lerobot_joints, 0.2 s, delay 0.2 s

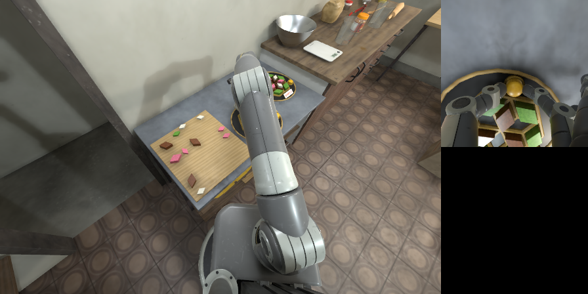R joints -19 63 -24 59 3 71 9, 783 87 34, 4 -2 -100, 85 -53 4, 26, tips 0 -26 176, 30 115 165, 0 23 178, -30 113 165. Torso joints 727. Camera 9 162 783, 53 4 -84, 7 -100 0
{"j1.pos": -19.0, "j2.pos": 62.7, "j3.pos": -23.8, "j4.pos": 58.8, "j5.pos": 2.9, "j6.pos": 71.1, "j7.pos": 8.8, "grip.pos": 17, "thumb_x.pos": 0.0, "thumb_y.pos": -25.5, "thumb_z.pos": 176.3, "index_x.pos": 30.3, "index_y.pos": 114.9, "index_z.pos": 165.1, "middle_x.pos": 0.0, "middle_y.pos": 23.4, "middle_z.pos": 178.2, "ring_x.pos": -30.3, "ring_y.pos": 113.4, "ring_z.pos": 165.2, "t1.pos": 727.4}

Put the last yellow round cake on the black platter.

{"j1.pos": -19.0, "j2.pos": 62.7, "j3.pos": -23.9, "j4.pos": 58.8, "j5.pos": 2.9, "j6.pos": 71.1, "j7.pos": 8.9, "grip.pos": 21, "thumb_x.pos": 0.0, "thumb_y.pos": -28.7, "thumb_z.pos": 176.3, "index_x.pos": 30.3, "index_y.pos": 114.3, "index_z.pos": 165.7, "middle_x.pos": 0.0, "middle_y.pos": 26.9, "middle_z.pos": 178.3, "ring_x.pos": -30.3, "ring_y.pos": 113.5, "ring_z.pos": 165.2, "t1.pos": 727.4}
